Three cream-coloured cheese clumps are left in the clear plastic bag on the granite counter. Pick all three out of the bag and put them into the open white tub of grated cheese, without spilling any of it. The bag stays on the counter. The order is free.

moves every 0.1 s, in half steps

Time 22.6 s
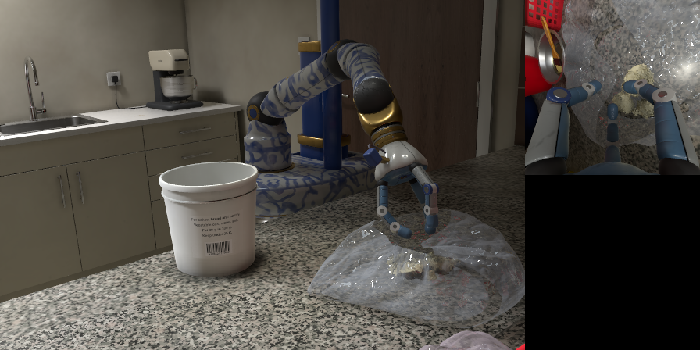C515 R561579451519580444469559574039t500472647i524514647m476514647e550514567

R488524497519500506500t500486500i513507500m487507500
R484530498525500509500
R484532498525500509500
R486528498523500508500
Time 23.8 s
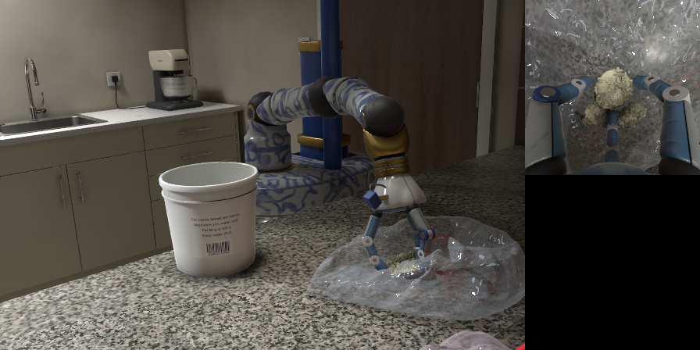C515 R556595451510595470464532588068t500458647i536521647m463521647e537534550

hold
hold
hold
hold
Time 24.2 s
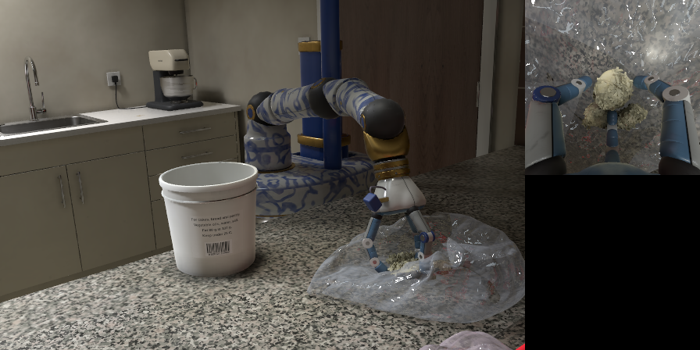C515 R556596451510595470464531588068t500458647i536521647m464520646e537534550

hold
Rm500501501
hold
hold
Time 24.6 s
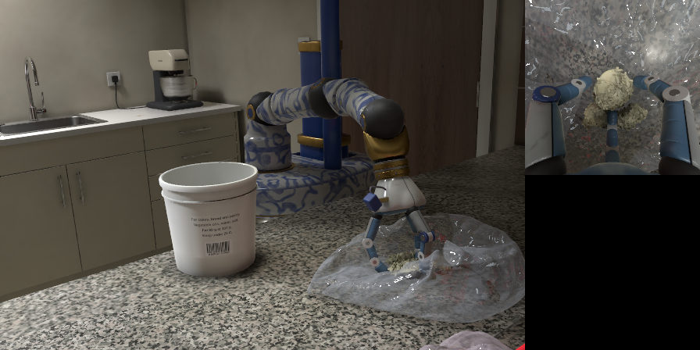C515 R556596451510595470464531588068t500458647i536521647m464520646e537534550

Rm500502501
hold
hold
hold
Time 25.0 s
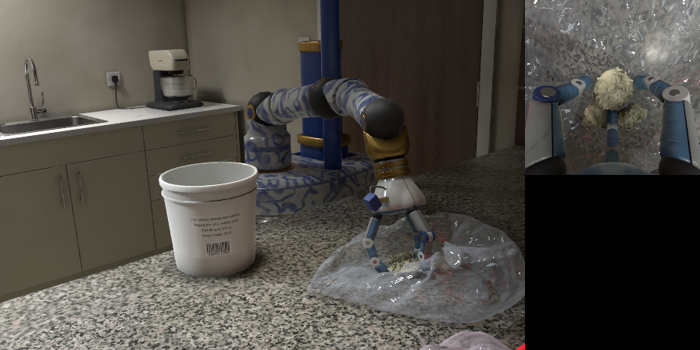C515 R556595451510595470464531588067t500458647i536521647m464520647e537534550

Rm499502500
hold
hold
hold
hold
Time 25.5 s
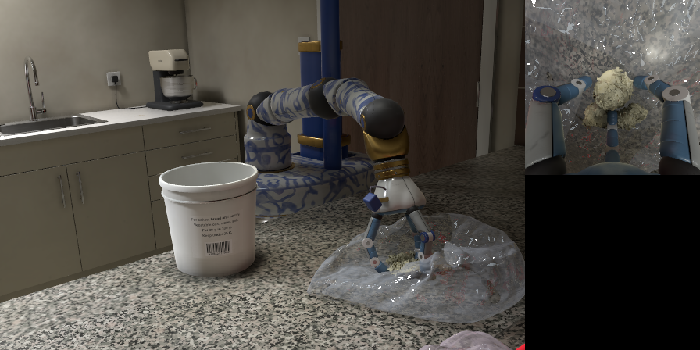C515 R556596451510595470464531588068t500458647i536521647m464521646e537534550

Rm499503501
hold
hold
hold
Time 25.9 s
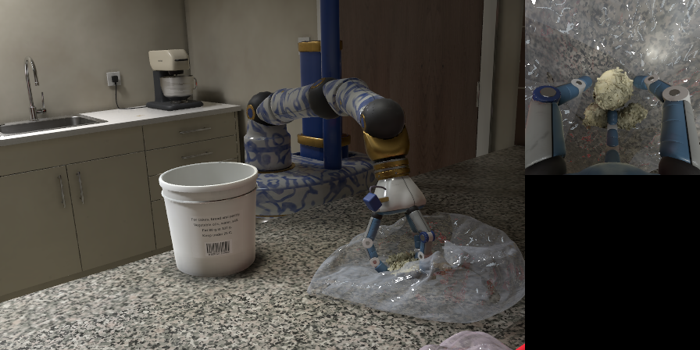C515 R556595451510595470464532588068t500458647i536521647m464521647e537534550

Rm499503500
hold
hold
hold
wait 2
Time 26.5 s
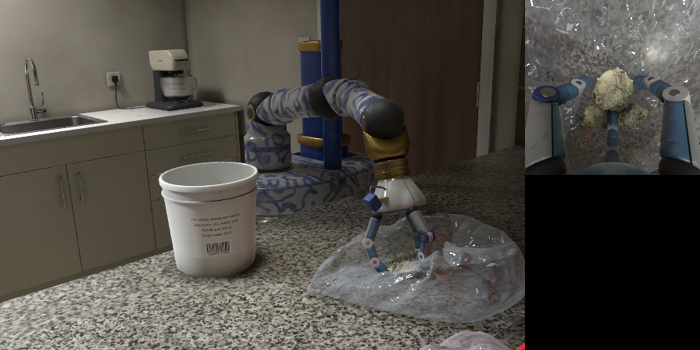C515 R556596451510595470464532588068t500458647i536521647m464521646e537534550

Rm499503501
hold
hold
hold
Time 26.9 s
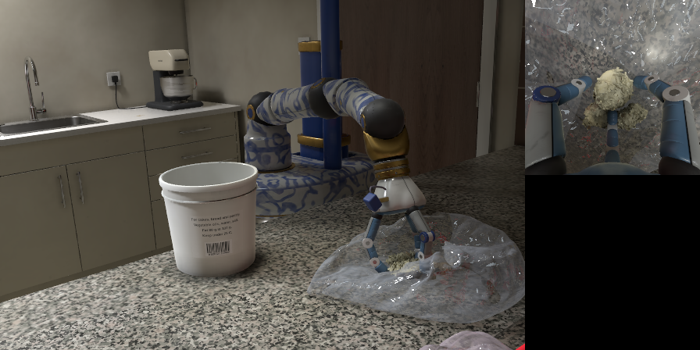C515 R556595451510595470464532588068t500458647i536521647m464521647e537534550

hold
hold
hold
hold
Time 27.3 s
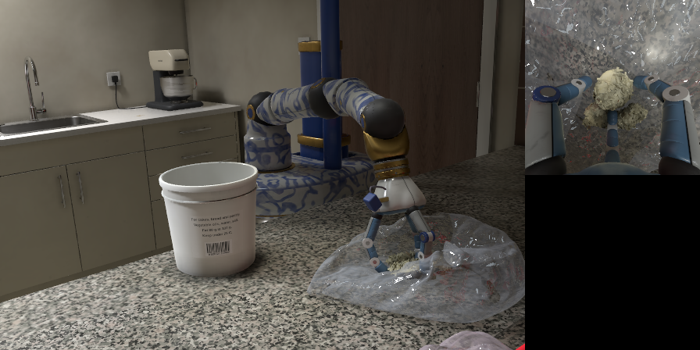C515 R556595451510595470464532588068t500458647i536521647m464521647e537534550

hold
hold
Rm498504501
hold
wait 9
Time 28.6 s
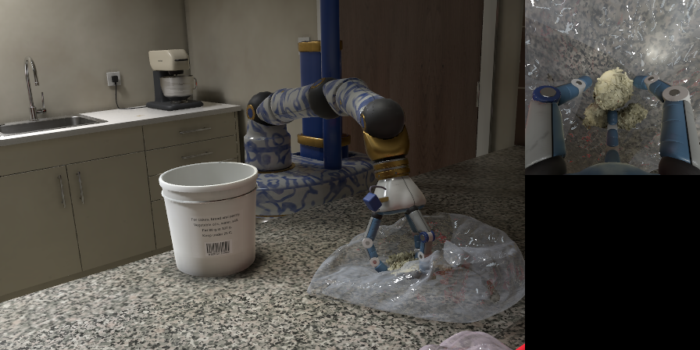C515 R556595451510595470464532588068t500458647i536521647m464521647e537534550

hold
Rm498504500
hold
hold
hold
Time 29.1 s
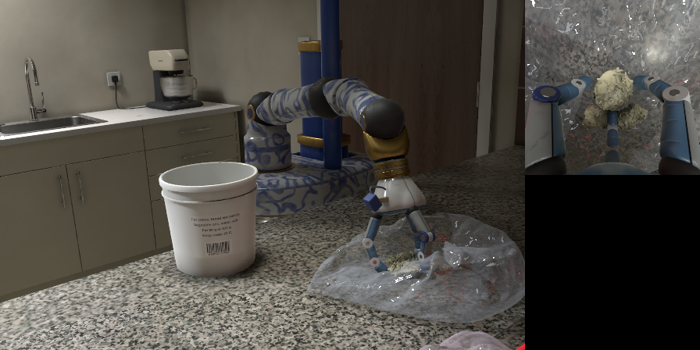C515 R556595451510595470464532588068t500458647i536521647m464521646e537534550

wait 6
Rm499504501
hold
hold
hold
hold
Rt500503500i498499500m501501501
Rt500508500i493496500m506497500
Rt500512500i490494500m510494500
Rt500513500i490494500m511494500
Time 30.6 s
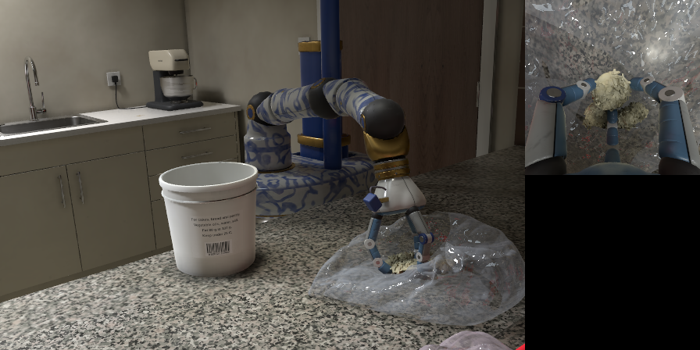C515 R556596451510595470464531588052t500467647i530517647m469517647e537534550

Rt500512500i489494500m511494500
Rt500506500i495497500m510495500
Rt500506499i494497499m506497499
Ri496498498m504498498
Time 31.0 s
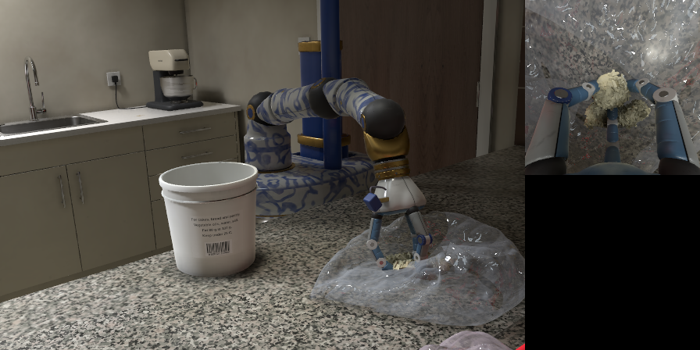C515 R556596451510595470464532588043t500473648i526515647m473516648e537534550

Rt500508497i492495497m508495497
Rt500511496i488493495m512493495
Rt500512495i487492495m514492494
R500494500m513492495
R500488500t500509497
